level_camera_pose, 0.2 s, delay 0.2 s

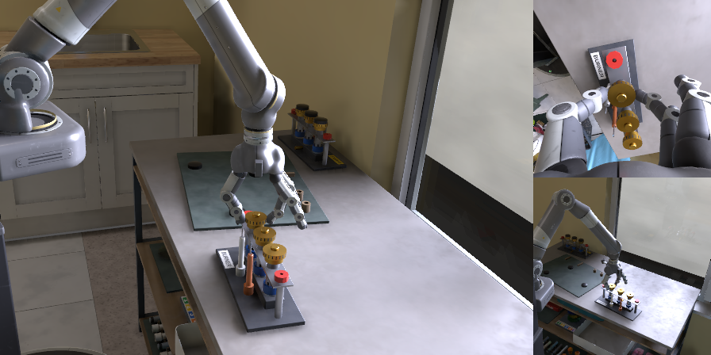R 15 619 1150, 3 100 0, 100 -3 5, 42, tips 0 -35 176, 30 94 177, 0 31 178, -30 98 175. Base. Camera 759, 3 42 91, 100 -6 0
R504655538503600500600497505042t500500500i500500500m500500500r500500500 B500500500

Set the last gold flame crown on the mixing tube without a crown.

R504655538503600500600497505051t500495500m500505500
